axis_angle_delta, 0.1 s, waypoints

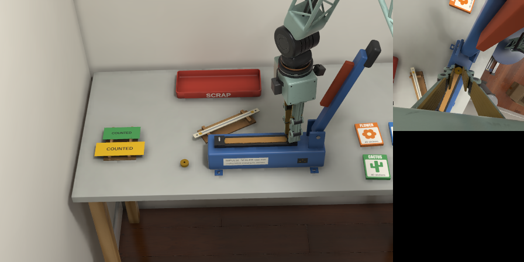R 367 -560 117, -2 0 -100, -24 97 1, 25. Base. Camera 553 740 1486, 5 -69 -72, -100 -1 -5

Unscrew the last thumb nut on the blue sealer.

position: 0.0 0.0 0.0; rotation: 0.01 0.00 1.00 37.2; gripper: 2.2
base: 0.0 0.0 0.0
